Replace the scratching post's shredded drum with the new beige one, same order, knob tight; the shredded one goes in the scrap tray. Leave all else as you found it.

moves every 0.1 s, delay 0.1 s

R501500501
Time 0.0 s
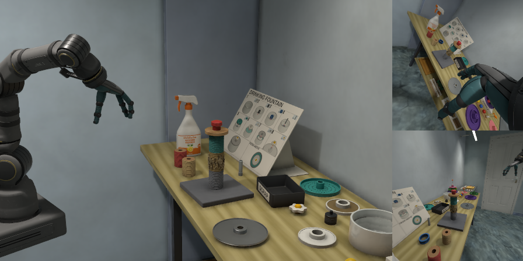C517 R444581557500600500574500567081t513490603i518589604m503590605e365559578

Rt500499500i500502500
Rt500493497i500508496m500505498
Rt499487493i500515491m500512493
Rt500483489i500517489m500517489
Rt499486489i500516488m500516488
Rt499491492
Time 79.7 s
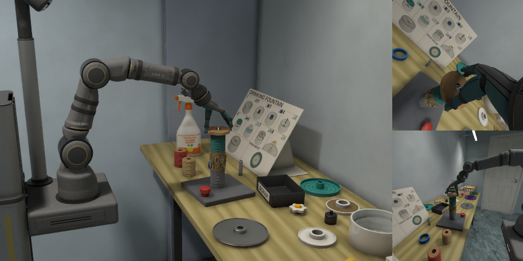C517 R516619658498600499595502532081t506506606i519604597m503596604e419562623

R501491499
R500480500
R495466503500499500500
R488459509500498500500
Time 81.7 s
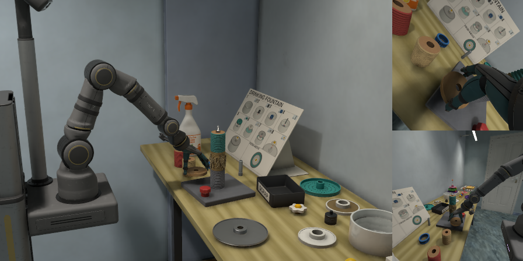C517 R496663670498600499589502546081t505506606i519603597m503596604e424565628

R500515500
R500507499
hold
R500501499
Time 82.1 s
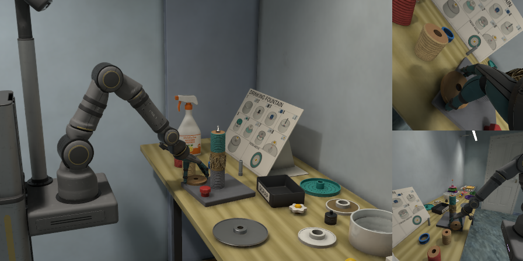C517 R496672669498600499588502547081t505506606i519604597m503596604e428567630

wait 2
R501500500t501506501i500502499m500494502
Rt501500500i500501500m500499500
R501499500t500499500m500501500
R501498500t499499500i500501499m500501499
R502492501t499498500i500503498m500502499
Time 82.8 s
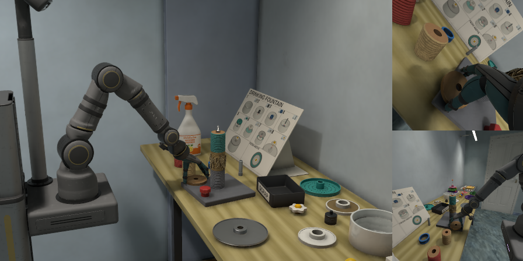C517 R496672669498600499588502547081t505504606i519603597m503598604e428567630

R505483502t500498500i500505497m500502498
R509468504500501500500t503484495i499505496m500506495
R512455505500502500500t505477491i499505494m500509491
R516443506500503500500t504477490i499504496m500507493
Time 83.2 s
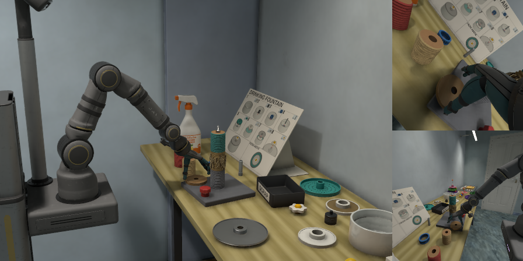C517 R497666670498600499588502547081t506496604i519606595m503602600e426566629

R518436507501504499500t504484493i500500499m500502498
R520433506501504499500t505492496i500496502
R521432504501505499500t503496497m500498501
R523432499500505500500t501498497
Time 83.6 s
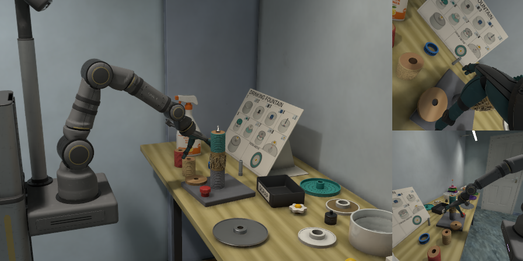C517 R503647672499600499590501543081t512476596i518606594m503606596e420563627

R525433492500505500500
R526436483500505499500
R527440475500506499500
R526447469500505499500
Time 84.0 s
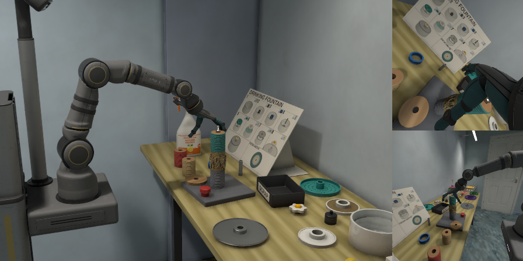C517 R510627670499600500592501538081t512474594i518605594m503605596e418562625

R525454467500505499500
R520466470
R515476475501503500500
R509486484
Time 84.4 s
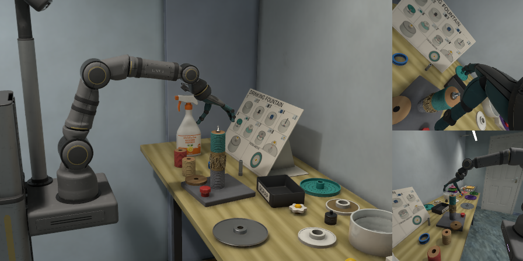C517 R518613661500600500594500534081t512474594i518605594m503605596e420563624

hold
hold
hold
R501500499
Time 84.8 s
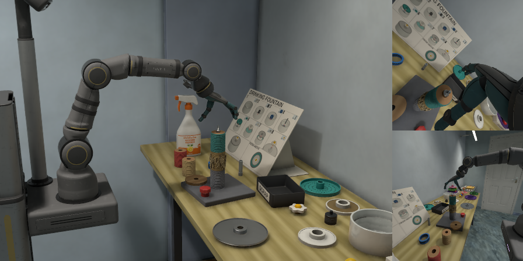C517 R519611658500600500595500532081t512474594i518605594m503605596e420563623

hold
R501501499t500502501i500496502m500497502
R501507500t500507505i500491506m500491506
R502514500t500511507i500488508m500488508
R502525500i500489507m500488507
R502532500t501506504i500488506m500487504
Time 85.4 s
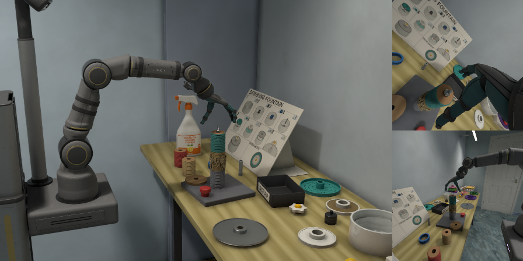C517 R519613658500600500595500532081t512482599i518596601m503595603e421563623

R502532500t501504502i500487503m500487501
R501527500t500504502i500488502m500489501
R500517500t500508502i500490500m500488500
Rt500512502i500490500m500488500
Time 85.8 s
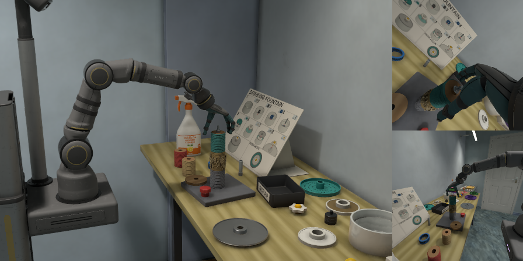C517 R520622658500600500595500532080t513488603i518580605m503580605e422563624

Ri500488500m500488500
Rt500509501i500488500m500489500
Rt500511500i500495500m500495500
R501500499t500512500i499500500m501500500
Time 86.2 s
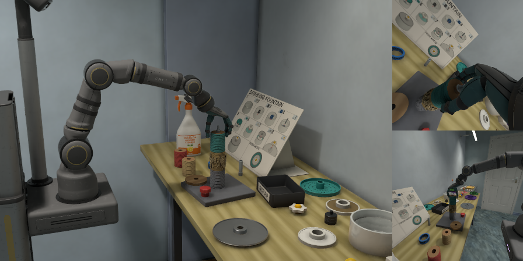C517 R520624658500600500595500532054t513500605i518567606m503567605e422563624

R500500499t500511500i500501500m500501500
Rt500502500i500496499m500497499
Rt500508500i500489499m500492499
Rt500516499i499484498m500490498
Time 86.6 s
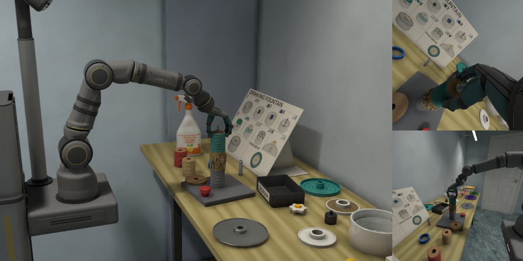C517 R520624658500600500595500532049t513506605i518568605m503568605e422563624

Rt501520498
Rt501522497i499485497m500491498
hold
Rm501491498
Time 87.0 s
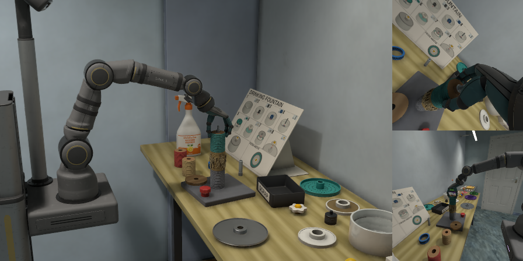C517 R520624658500600500595500532047t513506605i518566605m503566605e422563624

R500498499
R500490499
R500479499
R500461499
R500447499
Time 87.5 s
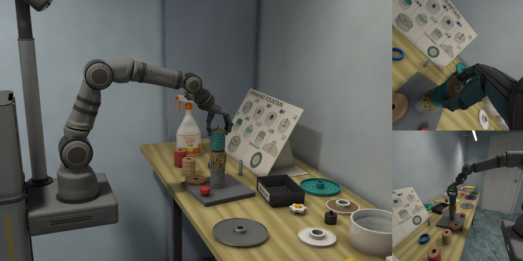C517 R520620658500600500595500532047t513506604i518565605m503566605e422563624

R500435499
R501431496500501500500
R506442483500504500500
R512461468500507500500
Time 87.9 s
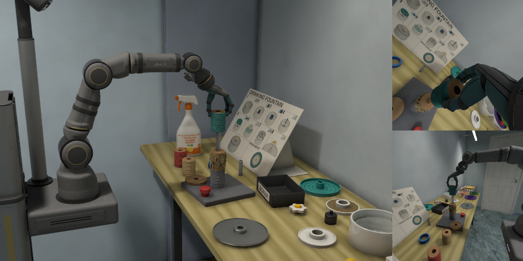C517 R520602657500600500595500532047t513506604i518565605m503565605e421563623

R517492455500509500500
R519519449500509500500
R518542450500508500500
R515555453499508500500
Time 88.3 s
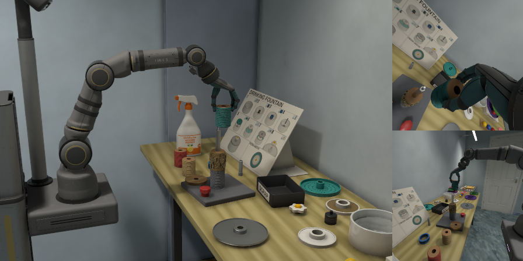C517 R525598645500600501597500524047t513506604i518565605m503565605e424564622

R512562458499508500500t499522497
R510566463500507500500
R508568467500507500500
R506570470500506500500
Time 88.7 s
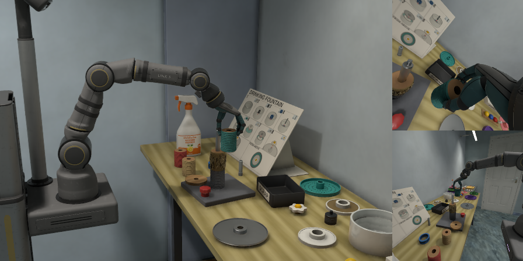C517 R529617632500600500599500516047t512506604i518565605m503565605e425564620

R504571474500506500500
R503572477500506500500t502522498i500487498
R502573482500507500500
R502572486499507500500
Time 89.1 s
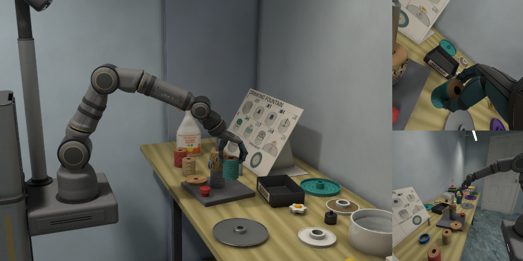C517 R530636625500600500599500510047t512506604i518565605m503565605e429566619

R501565491499506500500
R501554495
R500540498
R500528499500501499500
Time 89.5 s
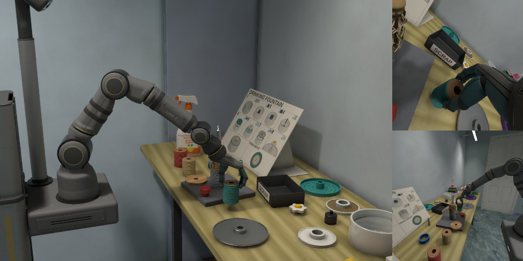C517 R531659621500600500600500504047t512506604i519565605m503565605e437570619

R500516500
hold
hold
hold
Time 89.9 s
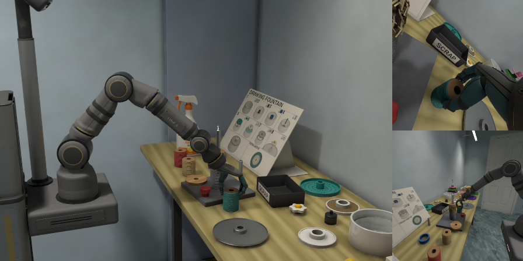C517 R531664621501600500600499503047t512506604i519565605m503565605e440572619

R500500500t502517499i499490498m500494499
Rt501506500i500497500m500498500
Rt500499500i500501500m500501500
R500498500i500501500m500501500
R500492500t500499500i500502500m500502500
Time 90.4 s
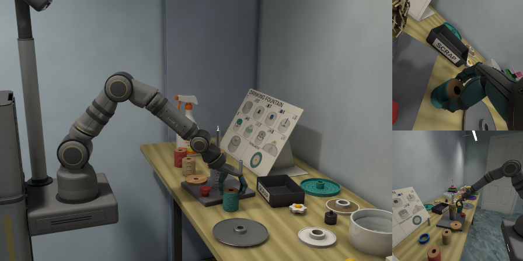C517 R530664621501600500600499503049t513504604i519566606m503566605e440572619

R500483500501500500500t500498500i500502500m500502500
R500471500505500500500t500495500i500507500m500507500
R499463501511501501500t500491500i500514500m500513500
R498461503517501501500t500487499i499517500m500517500
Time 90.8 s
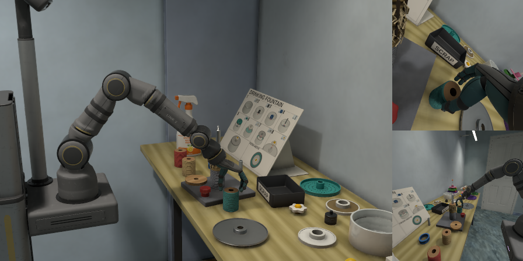C517 R530659621501600502600499503059t512500604i519571606m503571606e438571619

R495462507521501500500t500485495i499518497m500518498
R493466513524501500500t500484493i499516494m500518495
R490469519525501500500t498488493i500512493m500514494
R488474525525501500500t500494497
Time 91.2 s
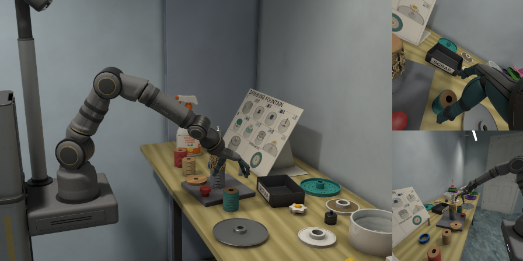C517 R529648624500597523600499501081t512482600i518591603m503594603e433568612

R486477529525501500500t501499500i500506496
R485478531525501500500t501501501i500504497
R484478531525501500500i500503497
R485477529524501500500i500503497
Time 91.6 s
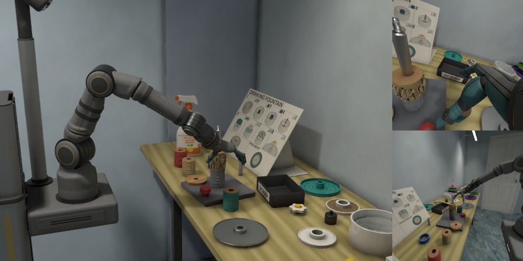C517 R524640634501588548600499500081t513480598i518596601m503599599e428566609

R486477526523501500500i500503497
R489480521519501500500i500503497
R491484515514501500500i500503497
R495490509i500503497
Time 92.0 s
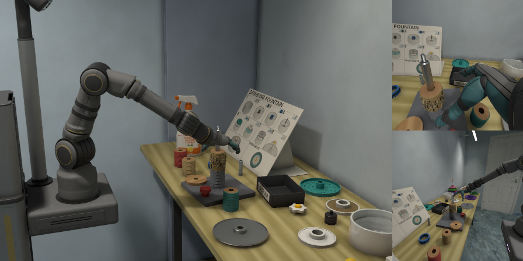C517 R520633643502574567600499498081t513480598i518596601m503599599e424564608

R497495504504500500500i500503497
Ri500503497
Ri500503497
Ri500503497
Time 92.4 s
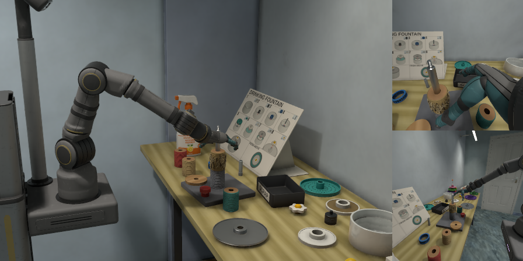C517 R519631644502571570600499498081t513480598i517596601m503599599e423564609

R501500500i501503497
Ri501503497
Ri500503497
Ri500503497
Ri500503497
Ri500503497
Ri500503497
Ri500503497
Ri500503497
R500502502t500506503i500489504m500496503
R501508508t500511505i501484504m500490506
R501517517t500512505i501485502m500488505
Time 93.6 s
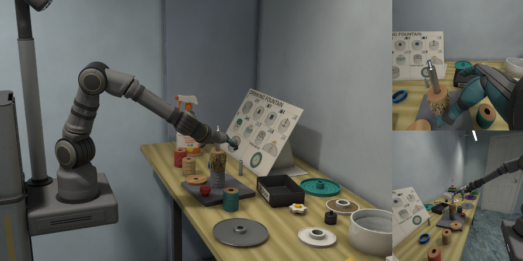C517 R519631645502571570600499498081t512482600i517589604m503597601e423564609

R502526526t500509504i500489500m500487503
R502531531t500509502i500490500m500488501
R501529529t500508501i500488500m500488500
R500523523t500506500i500488500m500488500
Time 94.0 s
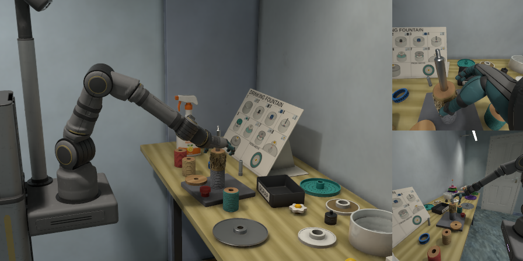C517 R520639652502571571600499498070t512495605i518573606m503581605e426565608

R500514513t500509500i500496500m500488500
Rt500511500i500501500m500488500
Rt500512500m500495500
Rt500511500m501500500
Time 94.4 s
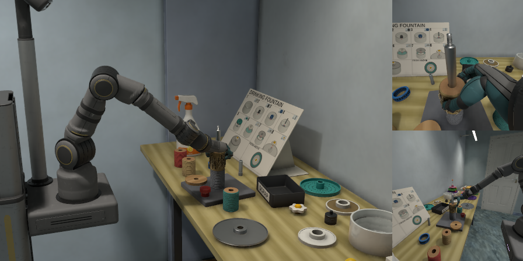C517 R520643656502571570600499498051t512506605i518569606m503568605e430567607

Rt500504500i500495499m500497499
Rt501510500i499489499m500493499
Rt501518498i499484498m500490498
hold
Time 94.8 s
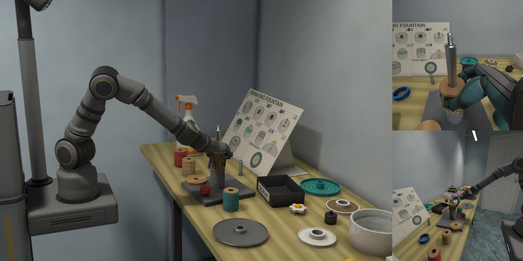C517 R520643656502571570600499498049t512507605i518568605m503568605e430567607

Rt501521497i500486498m500491498
hold
R500496500
R500487500
R500473501
R500455500
R500440500
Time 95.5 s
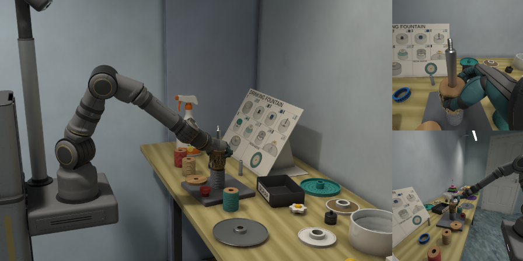C517 R520640657502571571600500498048t512507605i518567605m503567605e429566608

R500430500
R500424500
R500422500
R504424500501502501500
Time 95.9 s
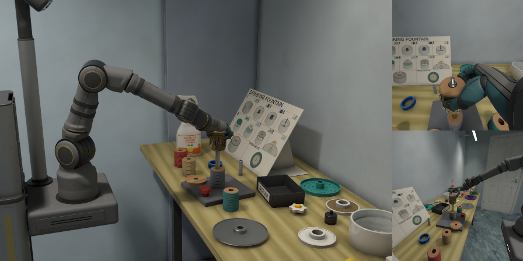C517 R520624657502571570600499498048t512507605i518567605m503567605e420562613

R513432498501505501500
R528449495501510500500
R545476491500514500500
R558503489500517500500
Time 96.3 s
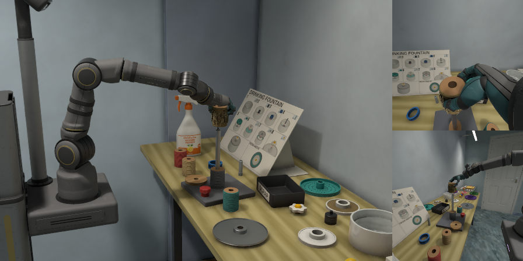C517 R523600656504571570600500495048t512507605i518567605m503567605e417561615

R564525487500517500500
R564538487501516500500
R561546487501515499500
R558552487500514499500
